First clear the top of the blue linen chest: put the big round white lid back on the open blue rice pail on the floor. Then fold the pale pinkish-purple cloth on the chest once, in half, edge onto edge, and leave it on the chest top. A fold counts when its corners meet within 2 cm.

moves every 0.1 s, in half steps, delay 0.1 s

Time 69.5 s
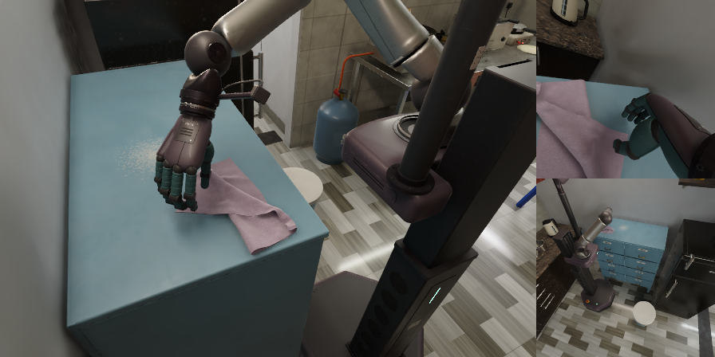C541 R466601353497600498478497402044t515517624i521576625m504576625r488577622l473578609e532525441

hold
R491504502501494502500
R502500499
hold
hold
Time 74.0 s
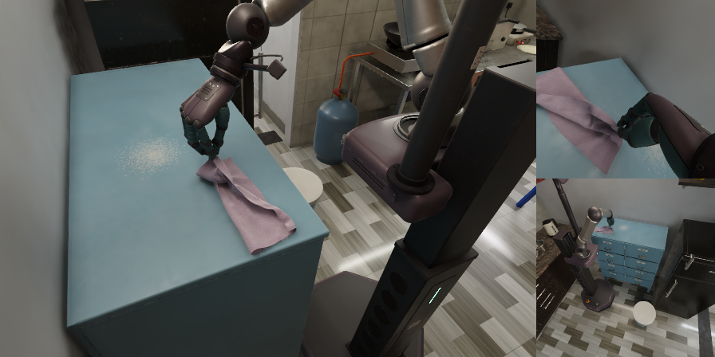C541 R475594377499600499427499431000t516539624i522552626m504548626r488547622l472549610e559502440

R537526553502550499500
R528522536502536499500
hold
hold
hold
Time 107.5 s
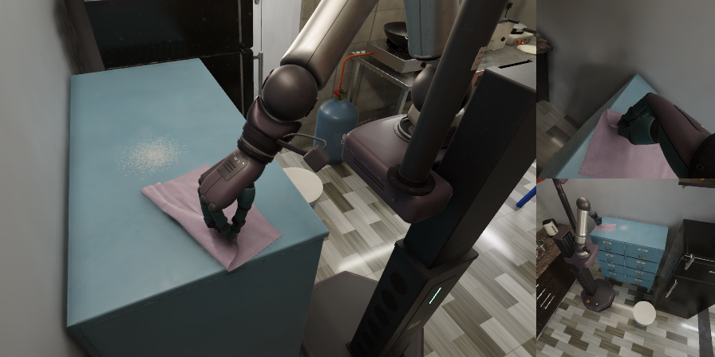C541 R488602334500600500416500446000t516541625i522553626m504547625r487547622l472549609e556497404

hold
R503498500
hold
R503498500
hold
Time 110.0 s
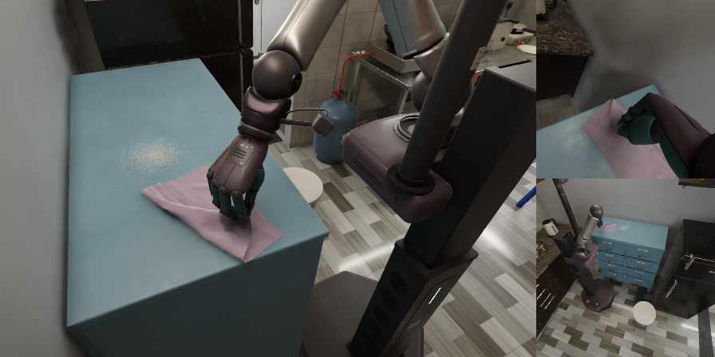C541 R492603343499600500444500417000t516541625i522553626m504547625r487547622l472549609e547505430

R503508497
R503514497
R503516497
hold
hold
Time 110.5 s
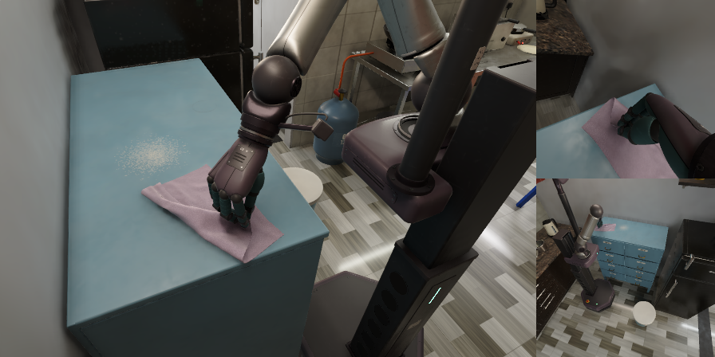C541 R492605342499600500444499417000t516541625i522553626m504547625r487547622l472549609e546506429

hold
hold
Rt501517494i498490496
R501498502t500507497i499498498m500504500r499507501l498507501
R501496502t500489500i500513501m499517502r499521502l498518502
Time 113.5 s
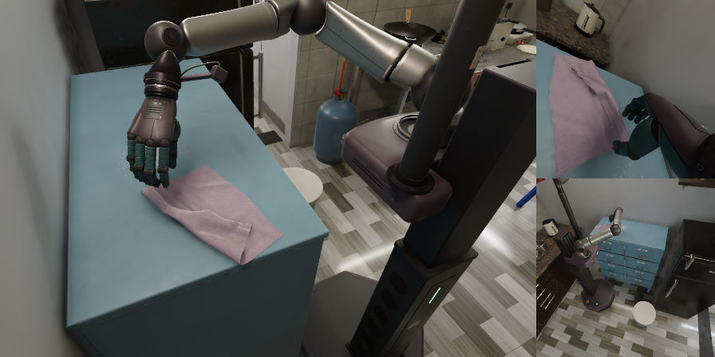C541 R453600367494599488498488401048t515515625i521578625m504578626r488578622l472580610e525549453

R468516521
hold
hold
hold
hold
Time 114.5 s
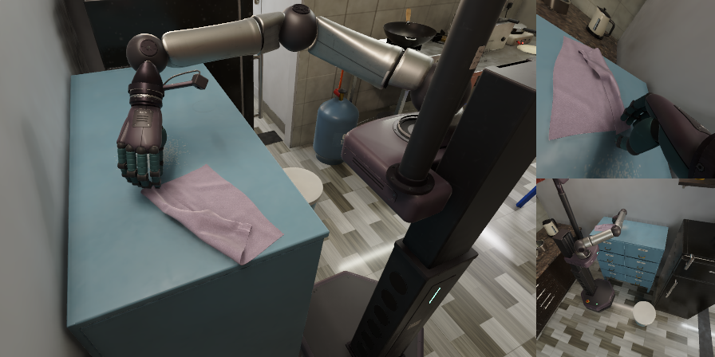C541 R447607370495599488507488401024t515528624i521566625m504566626r488566622l472570610e520557448

R505510490494500500500t500503499i500497499m500497499
R504504492494500500500t501513497i500491499m500493499r500494500l500494500
R504500492494500500500t502519493i500489497m500492498
R504500492493500501500t502521492i500488497m500493498r500496499l500496500
R504498492492500499500t501510496i500494498r500496499l500496500
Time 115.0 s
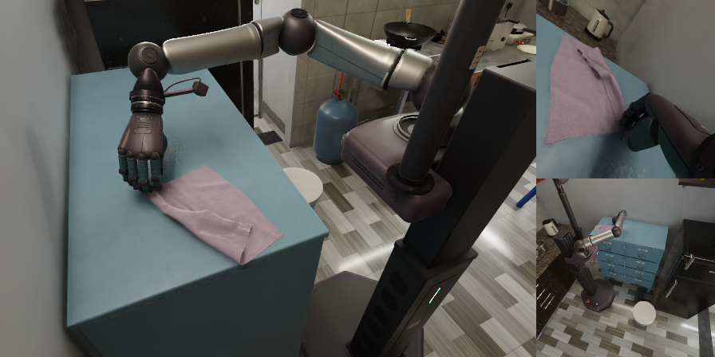C541 R447609369496599484506485401000t517547619i521556623m504558623r488560622l472562610e520559449

Rt498483505i500507502m500506502r500504500l500504500
R503498495t499482506i500507502
R505498496497500500500
Rt500492502m500502501
Rt500493501
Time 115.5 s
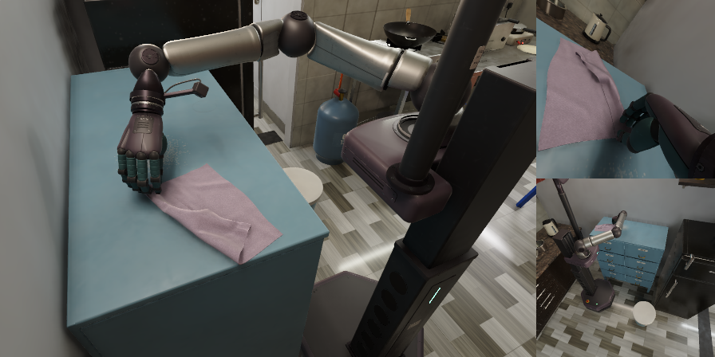C541 R447608368496598481506482402014t515534623i521563625m504563625r488564622l472566610e520560449

R503498500t500493501
Rt500493502
Rt500493502
Rt500494502
hold
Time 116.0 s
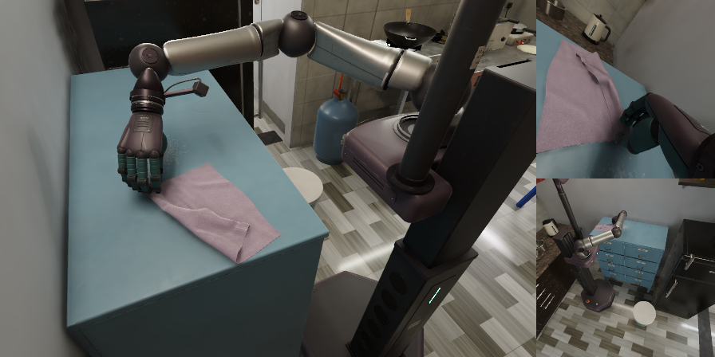C541 R447608368496598481506481402019t515530624i521563625m504564625r488564622l472566610e520560449

Rt500493501i500503500m500503500r500503500l500503499
R503494497t501483500i500511500m500511500r500510500l500510500
R504484499t501481500l500510500
R504478505506492500500t501482499r500507500
R502476514511480501500
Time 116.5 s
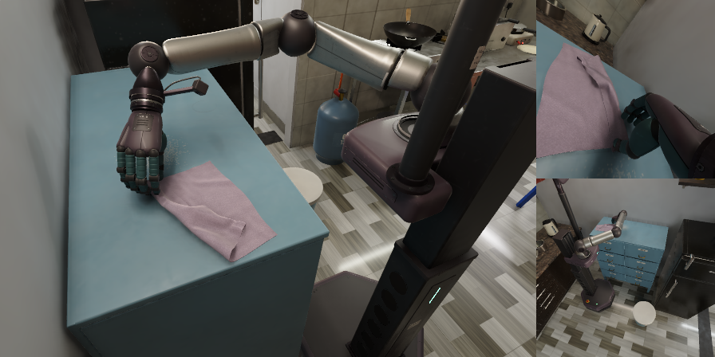C541 R447607368496598481506481402043t515515625i521573625m504574625r488573622l472576610e520560449

R501484520515472503500t500503500
R501494526515470503500t499508500
R502500521513478502500t499509500
hold
R502500506
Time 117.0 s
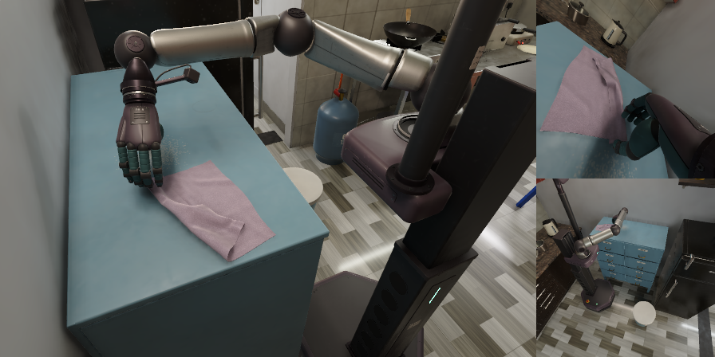C541 R447605372497599489522490403042t515517624i521574625m504575625r488575622l472577609e518558444

hold
hold
hold
R505506512
R505514525
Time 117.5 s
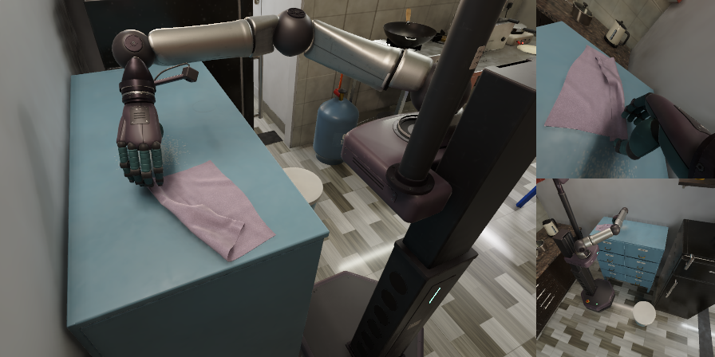C541 R446605373497599490523491403041t515519624i521574625m504575625r488575622l472577609e517557443

R505520525
R504520517
R504514505501498502500
hold
hold
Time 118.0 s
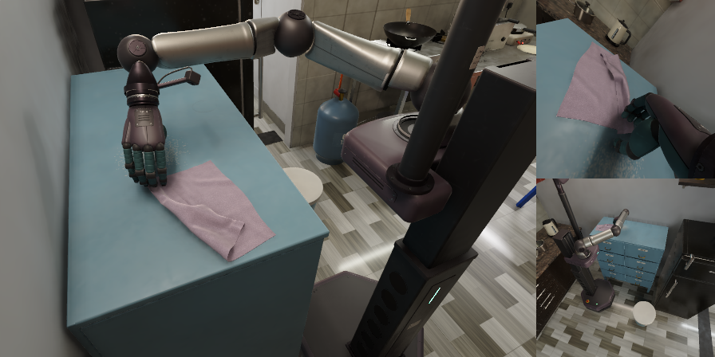C541 R447608376497599490524491403041t515519624i521574625m504575625r488575622l472577609e518559445

hold
R503500497502500499500t500505501i500495500m500495500r500494500l500496500
R505500493t500509500
R505500490t500504500i500495500m500495500r500494500l500496500
R507502489t500505500i500495500m500495500r500496500l500495500
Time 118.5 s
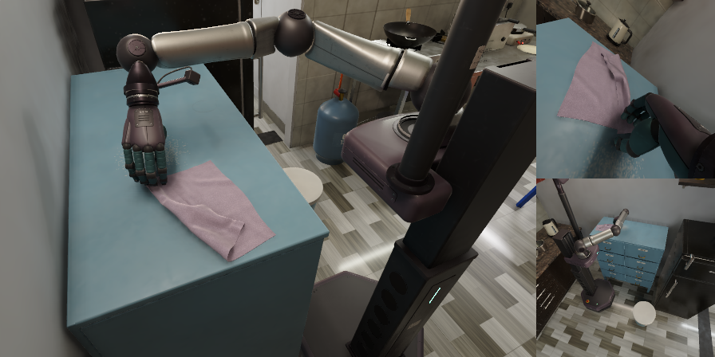C541 R447608376497600491524492403032t514524624i521570625m504570625r488569622l472573609e518558445

R507500489497500500500t501502500i500499500m500499500r500496500l500494500
R505500490t502514497i500494499m500497499r500496500l500494500
R505500490494500500500t503526492i499488497m500494498r500496500l500495500
Rt503528490i499485496m500492498
Rt501515494i500491497r500497500l500497500
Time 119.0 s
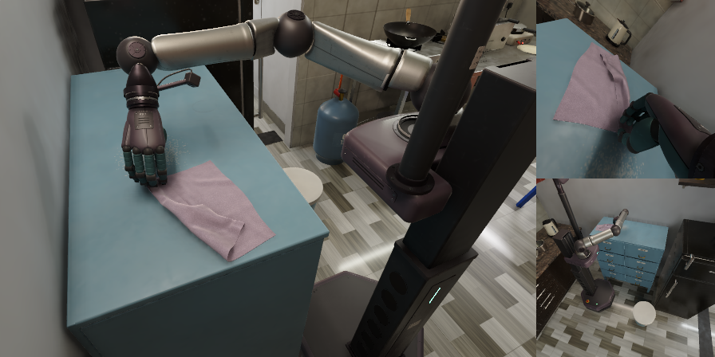C541 R447609374497599490524491403005t517542620i520559624m504564624r488563622l472565610e518559444

Rt498482506i501508502m500503501r500503500l500503500
Rm500505502
hold
Ri500503501
Rt500495501
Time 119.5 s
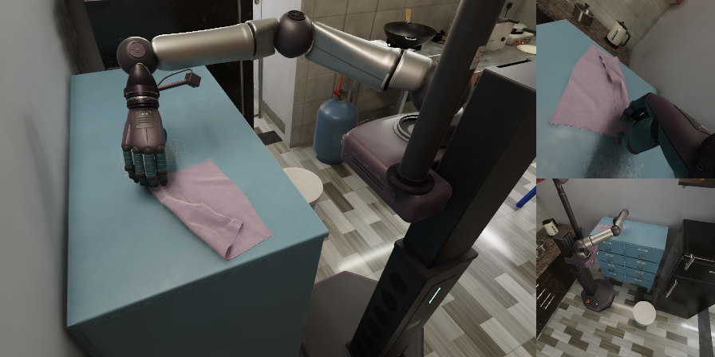C541 R447608374497599489524490403019t515531624i521565625m504565625r488566622l472568610e518559445

Rt500495501
Rt500489501i500505500m500506500r500506500l500506500
R503492500t500484501i500509500m500509500r500509500l500509500
R501482502t501483500
R500478513t501486500
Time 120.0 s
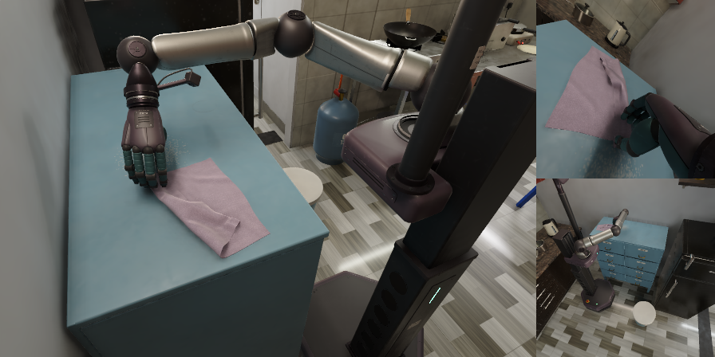C541 R447608374497599489524490403036t515521625i521572625m504572625r488572622l472575610e518559445

R498480525497500500500t500495500
R497488539t500504500
R496496542497500500500t500507500
R497500531
R500500518
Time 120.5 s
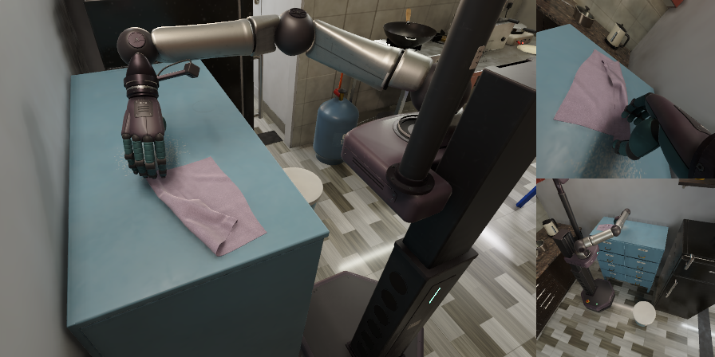C541 R446605380498599488524488404043t515517624i521575625m504574625r488575622l472577610e518558446

hold
R504500502500500500500
hold
hold
R503498497
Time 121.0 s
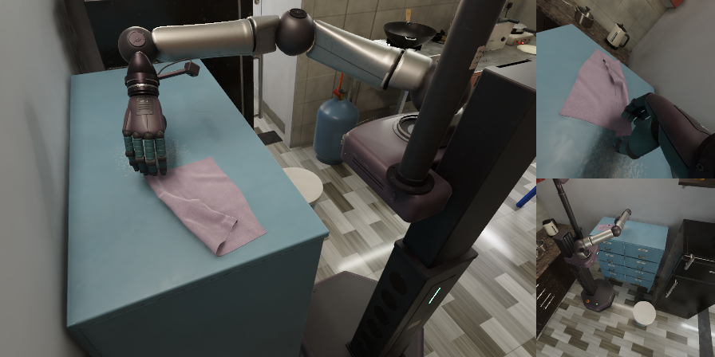C541 R446606381498599487524488404041t515518624i521575625m504574625r488575622l472577610e519559447

hold
R502504499503504500500e500508500
R500510500504508502500
R500516500
R502518499
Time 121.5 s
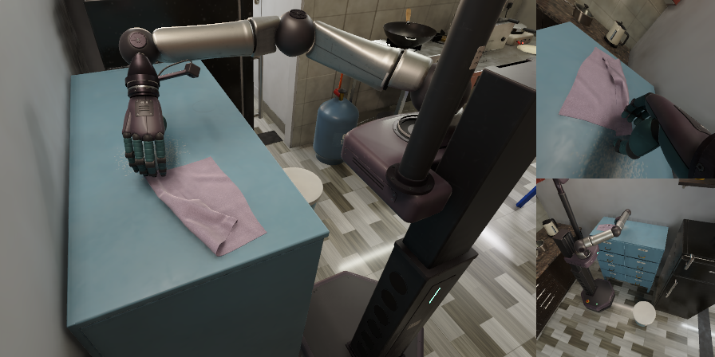C541 R445607381497599489522489403041t515518624i521575625m504574625r488575622l472577610e519559447

hold
R504508499
Rt500501500
Rt500501500
hold
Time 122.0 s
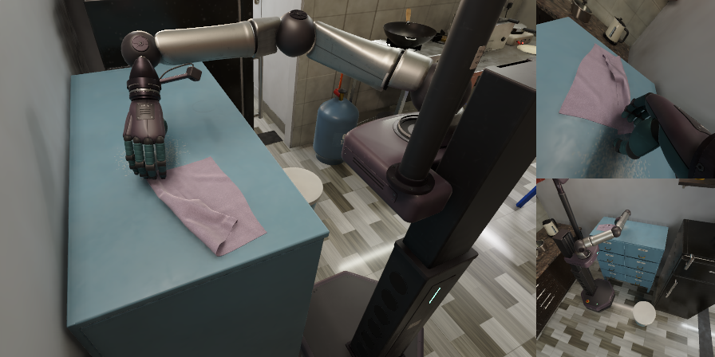C541 R445608382497599489521490403041t515519624i521575625m504574625r488575622l472577610e519560448

hold
R503504497506500498500
R502502496512500498500
hold
hold
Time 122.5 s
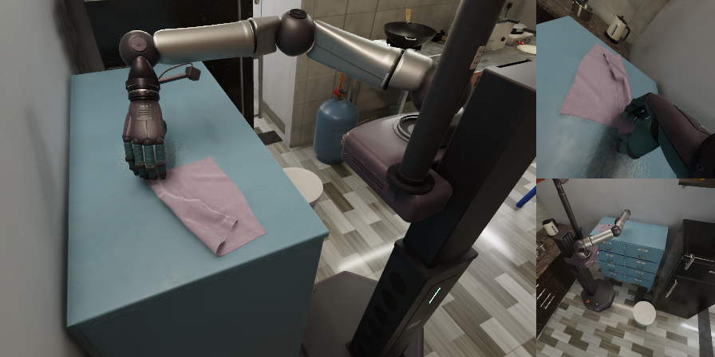C541 R445608382497600493520494402040t515519624i521575625m504574625r488575622l472577610e519559447

hold
R504500499
hold
hold
Rt500507500
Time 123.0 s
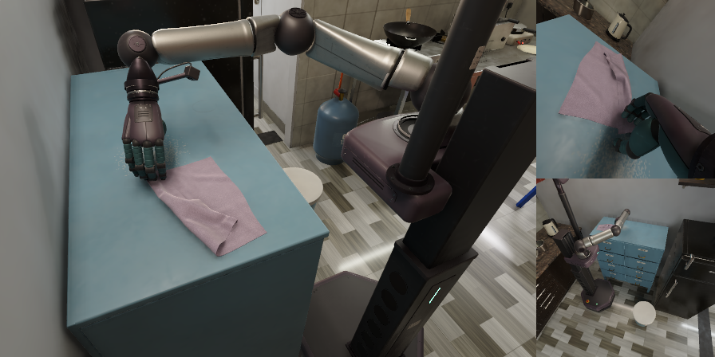C541 R445609381497600495520495402040t515519624i521575625m504574625r488575622l472577610e518558446

Rt501516500
hold
hold
Rt501506500
Rt501506500
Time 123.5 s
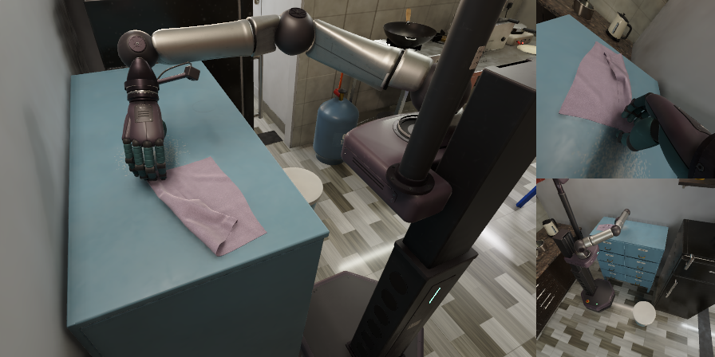C541 R445609381497600495520495402025t516534624i521575625m504574625r488575622l472577610e518558446

Rt501507499
Rt501507499
Rt501505499
hold
hold
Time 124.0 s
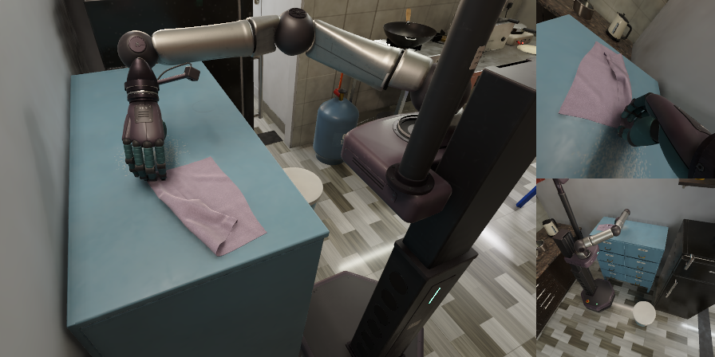C541 R445609381497600495520495402017t518543624i521574625m504574625r488575622l472577610e518558446

Rt501508497
hold
Rt501506497
hold
hold
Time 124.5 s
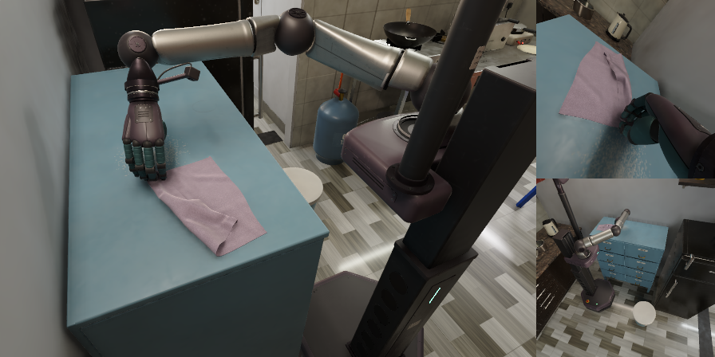C541 R445609381497600494520495402009t519550620i521575625m504574625r488575622l472577610e518558446

hold
hold
hold
hold
hold
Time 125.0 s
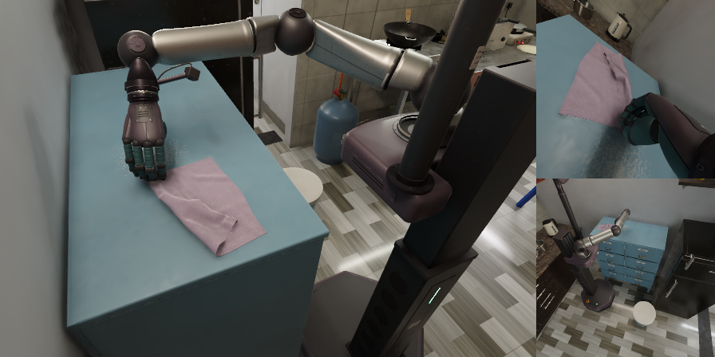C541 R445609381497600495520495402009t519551620i521575625m504574625r488575622l472577610e518558446

hold
R504500499
hold
hold
hold
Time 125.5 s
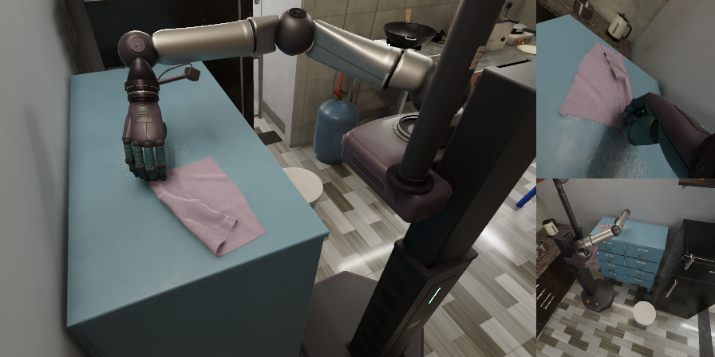C541 R445609381497600494520495402009t519551620i521575625m504574625r488575622l472577610e518558446

Ri500493500m500493500r500493500l500493500
Ri501494501m500493502r499492501l499488500
Ri500494501m500493502r499492500l499488500
R503500497i500494500m500492500r500491499l500492500
Ri500492500m500491499
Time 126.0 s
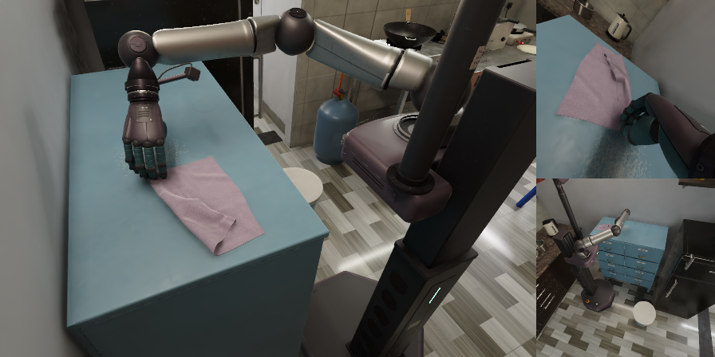C541 R445609381497600494520495402002t519551620i522569626m504567627r487566622l471565610e518558446

Ri500492499m500491498
Ri500493499
hold
hold
hold
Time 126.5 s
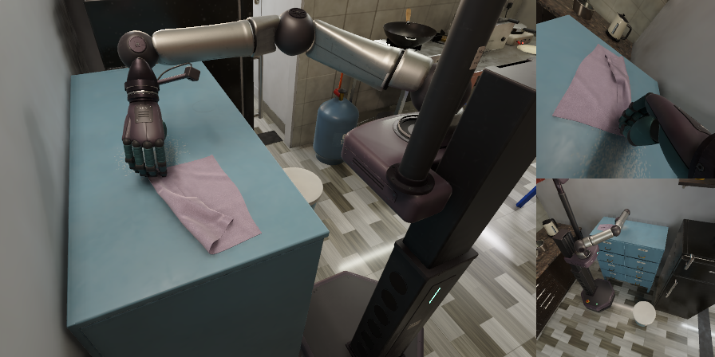C541 R445609381497600494520495402000t519549621i522561626m504557625r487561621l472562610e518558446

R503492500
R503484500
R502476499
R500470497
R499464496
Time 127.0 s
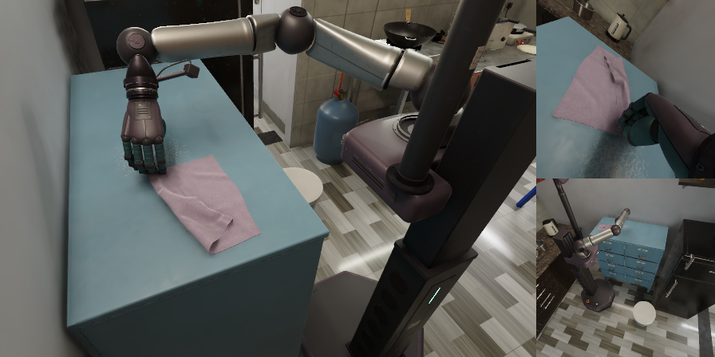C541 R445607381497600495521495402000t518549621i522561626m504557625r487561621l472562610e518557446

R499464496
R500472497
hold
R503492497
hold
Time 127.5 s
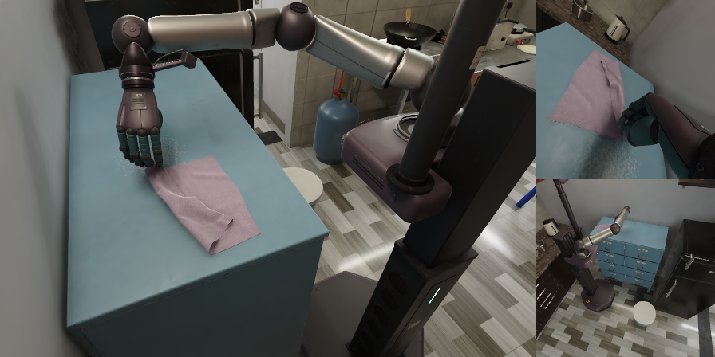C541 R445602381497600495520495402000t518549621i522561626m504557625r487561621l472562610e518555444

hold
hold
R507482496
R513466494
R519452492500502500500
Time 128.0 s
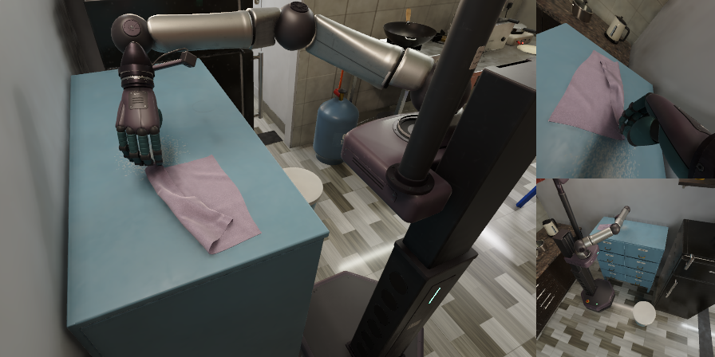C541 R445600381497600495520495402000t518549621i522561626m504557625r487561621l472562610e518554444

R526448494500504500500
R536452496500510500500
R545458501500516500500e535470544
R555470509500516500500
R560484515500514500500
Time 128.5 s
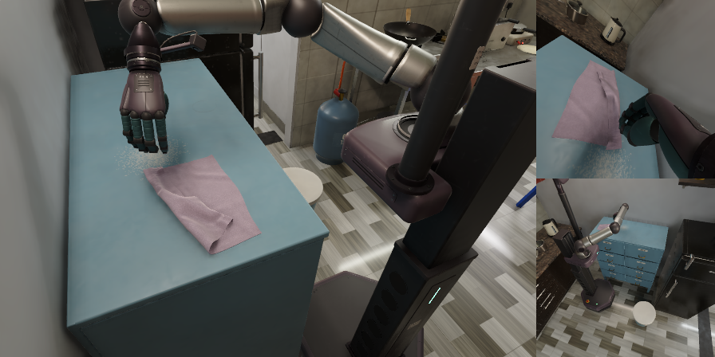C541 R450592380497600495515495401000t518549621i522560626m504557625r487561621l472562610e522548448

R558496519
R555506519
R541508515
hold
hold
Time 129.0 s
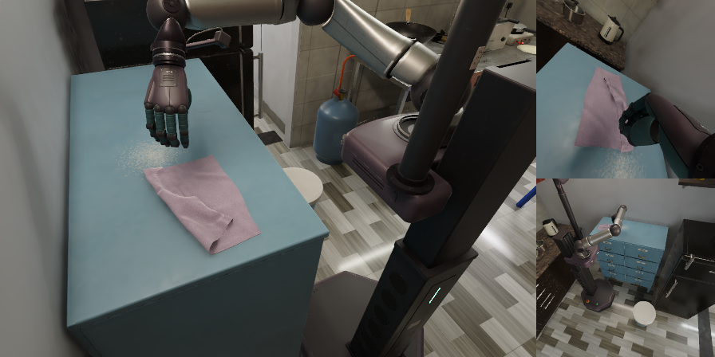C541 R460591384497600495510495401000t518549621i522560626m504557625r487561621l472562610e531544458

hold
hold
R489508499t497484504i499503500m500506501r500503500l500503500
R477516498t497471504i500514500m500516500r500513500l499513500
R465524496t497472503i500514500m500516500r500513500l500513500
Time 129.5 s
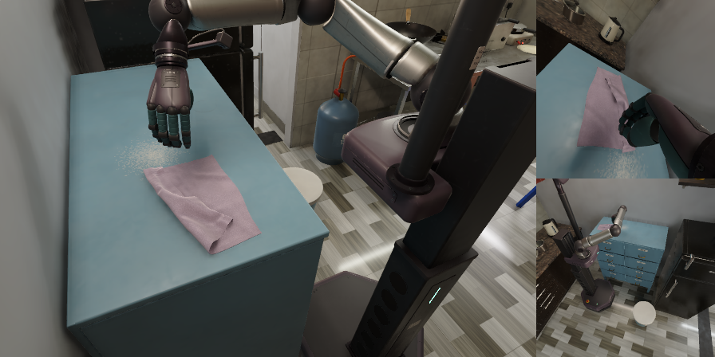C541 R460592384497600495510495401004t517542623i521561626m504560625r487562621l472564610e531545459

R462528495m500511500r500510500
R464530494l501504499
R466530494500498500500t500498500
R468528496
R471528496l500501500
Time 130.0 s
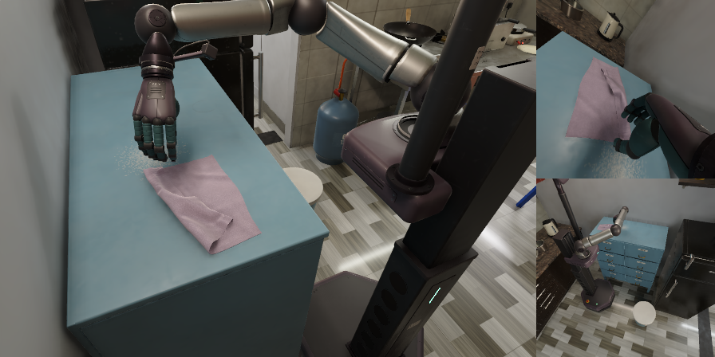C541 R451599383497600495511495401040t515519624i521574626m504574625r487575621l473577609e525550453

R472528498501498502500
R473528496501496502500
R475530495
R476530497500496500500
R483526499
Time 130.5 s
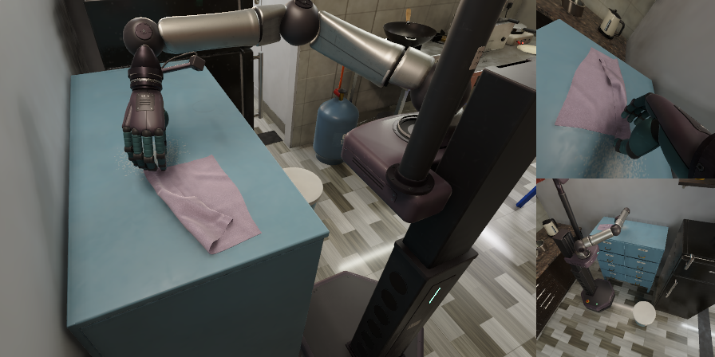C541 R446604383497600495513495401040t515519625i521574626m504574625r487575621l472577609e521553449

R493524498
R499520498
R502516499
hold
hold
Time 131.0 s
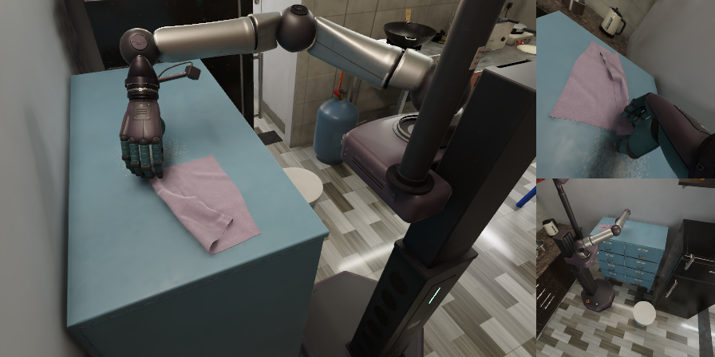C541 R444608382497600495514495401040t515519625i521574626m504574625r487575621l472577609e519556447

hold
Rt501509500
Rt501516500
hold
Rt501510500
